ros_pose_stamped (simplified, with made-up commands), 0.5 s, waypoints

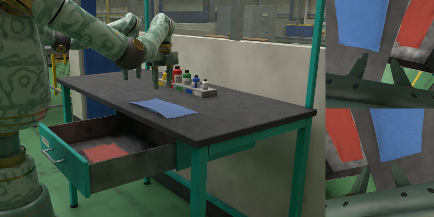R 541 -101 985, 1 0 -100, 100 1 1, 48. L 539 114 985, 0 0 -100, -100 -1 0, 51. Base. Camera -191 -1140 1242, 56 79 -26, 82 -58 0
right_pose: {position: {x: 0.5412, y: -0.1014, z: 0.9845}, orientation: {x: 0.704, y: 0.710, z: 0.002, w: 0.002}}
right_gripper: {position: 0.0485}
left_pose: {position: {x: 0.5386, y: 0.1137, z: 0.9855}, orientation: {x: -0.711, y: 0.703, z: -0.001, w: 0.001}}
left_gripper: {position: 0.0511}
base: {forward: 0.0000, left: 0.0000, turn_left: 0.000}

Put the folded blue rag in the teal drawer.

right_pose: {position: {x: 0.5450, y: -0.1030, z: 0.8730}, orientation: {x: 0.704, y: 0.710, z: 0.002, w: 0.002}}
left_pose: {position: {x: 0.5427, y: 0.1061, z: 0.8735}, orientation: {x: -0.711, y: 0.703, z: -0.001, w: 0.000}}
base: {forward: 0.0000, left: 0.0001, turn_left: 0.000}
